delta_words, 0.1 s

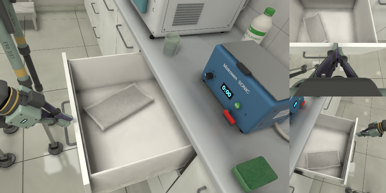R -164 509 319, 59 77 22, 35 0 -94, 0. Camera 1380, 11 75 65, 99 -14 0

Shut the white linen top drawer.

R left 14 down 23 near 26 tipaway 2 tipright 4
